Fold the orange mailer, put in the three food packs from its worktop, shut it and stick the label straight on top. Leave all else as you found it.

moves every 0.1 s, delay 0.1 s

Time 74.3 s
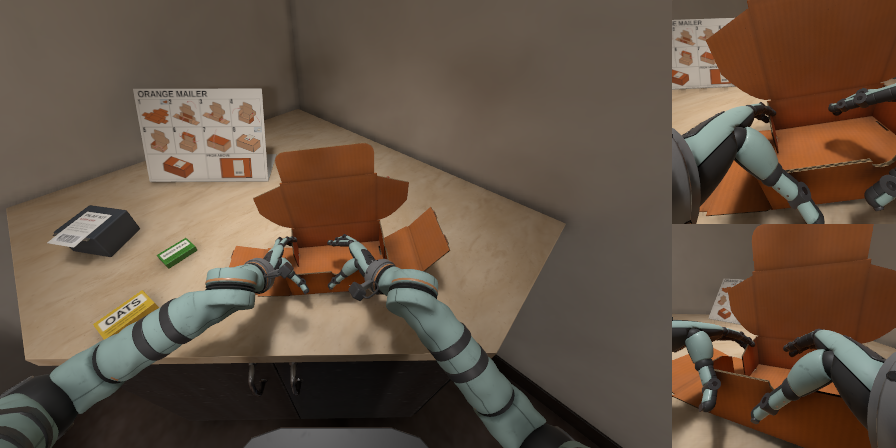C544 R497611338429568520500472596081t513490603i518587605m503589605e575621259 L479618342564573524532504405081t513532589i520392591m503392591e398603269 E500541

R509492495 Li475484475
Lt498499500m516524507
Li488500496m507504501
Lt501500500i504511515m494484497
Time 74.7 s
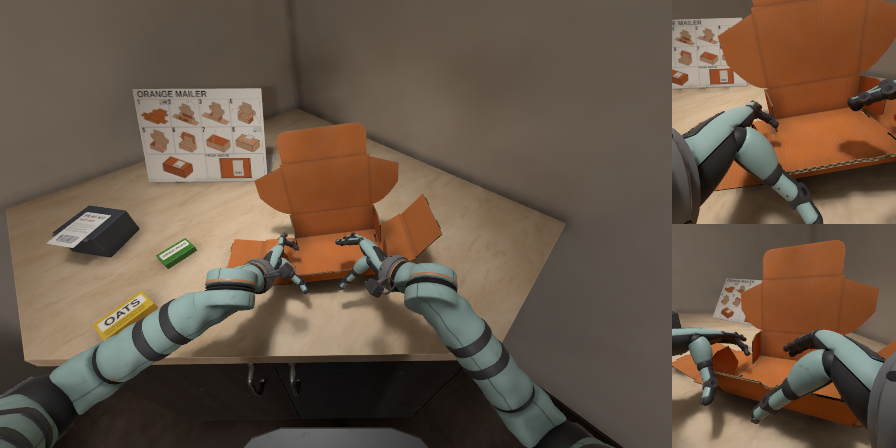C544 R501608336429568516498474597081t513490603i518587605m503589605e579619259 L479618341564573525532504405081t511531589i508373569m514413599e397604268 E500541

L500498499t502500500i507514518m490478493
Lt502500500i507513516m491481492
R501499498 Li504511511m495488493
L500498499i503505505m498495496
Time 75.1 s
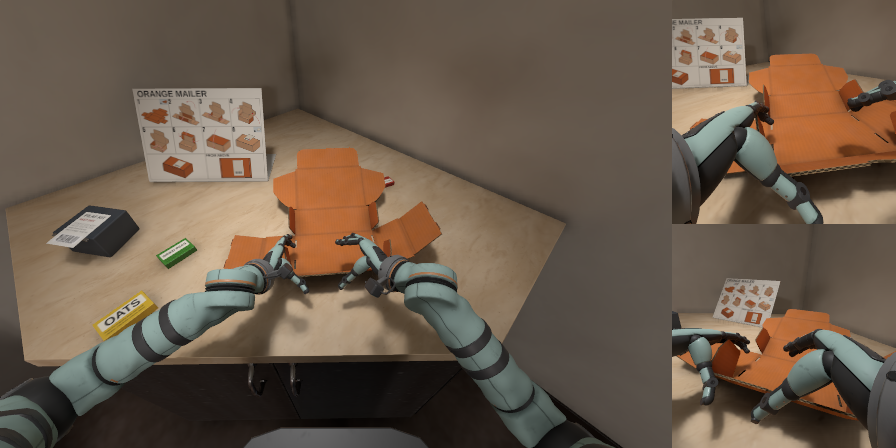C544 R501608336429568516498474597081t513490603i518587605m503589605e579619259 L479618341565572525532504405081t512531589i516385585m505395595e397604268 E500541

hold
L500498499i501501501
Li499501500
hold
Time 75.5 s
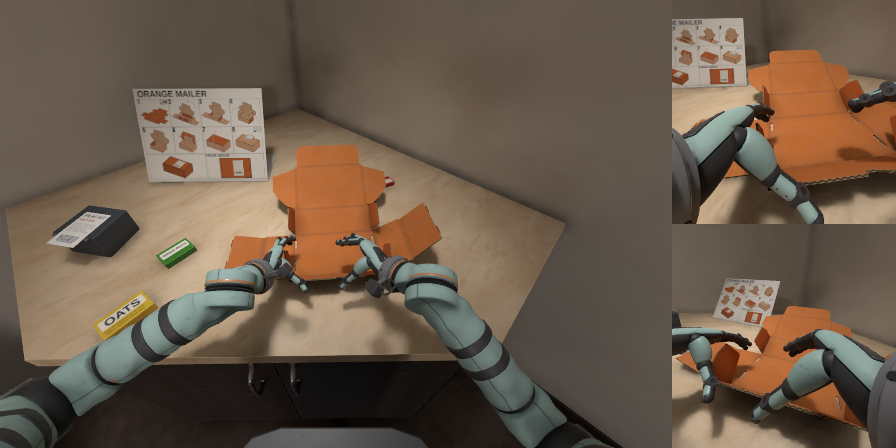C544 R501608335429568516498474597081t513490603i518587605m503589605e579619259 L479618341565572525532504405081t513531589i519390590m503390591e397604268 E500541

R501498499t500502501i500499500m500499500 Lt500499501i499501501m500501501
R507490498t500508502i500493501m500494500 L500490497t500494506i500506505m500506505
R514478498t500513501i500489500m500488500 L500477495t500489509i500511509m500511509
R518477502501497498500m500488500 L502473496501501501500t500489509i500511509m500511509
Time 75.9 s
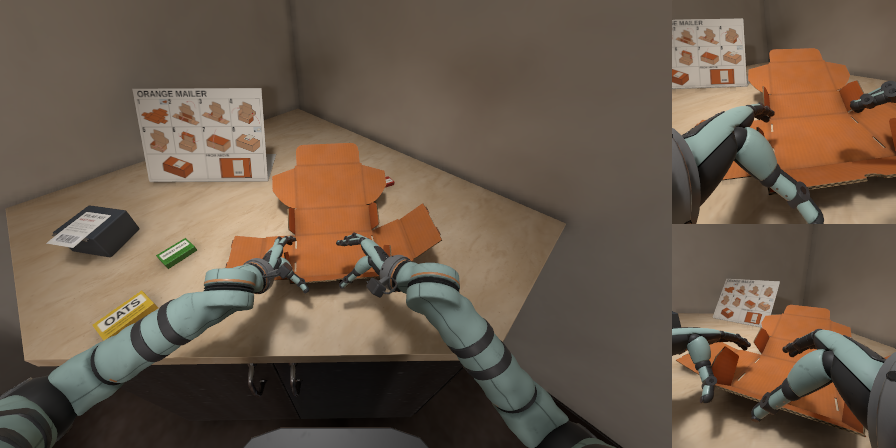C544 R502606335429568517498474597080t513492604i517583606m503587605e580619259 L479616341565572525532504405081t513530590i517392591m503391592e397603268 E500541

R518481508503493495500t500508499i500496498m500488500 L504476499501504503500i500512508m500512508e497486516
R517488513505490493500t500507499i500494499m500488500 L506483504501508506500t500496502i500510506m500511506
R515494517506488491500t500510500i500489500m500488500 L506490508502513508500t500496502i500508504m500506503
R514496518507487490500t500511500i500488500m500488500 L506494509503515509500t500495502m500504502
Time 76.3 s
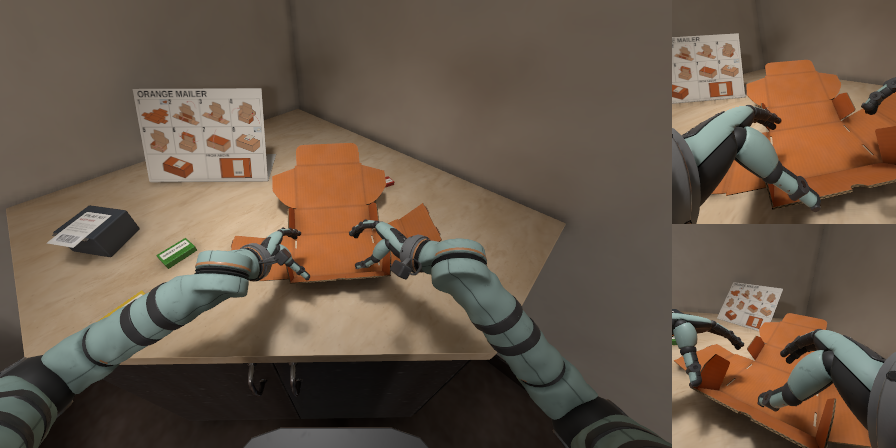C544 R511599340433573512484470594051t513507605i517572605m504570605e593608269 L480606341562576521523508403081t513518599i517407602m503407604e395596277 E500541

R513496518508487490500t500510500i500489500m500495500 L506494509503515509500t500493503
R513496518508487490500t500508500i500495500m500495500 L507495509502515510500t500499500i500505502m500503501
R514496518507487490500t500503500i500496500m500497500 L507495510503515510500t500503498i501500500m501500500
R514496518507487490500t500500499i500499500m500499500 L508496510503515510500t500497502
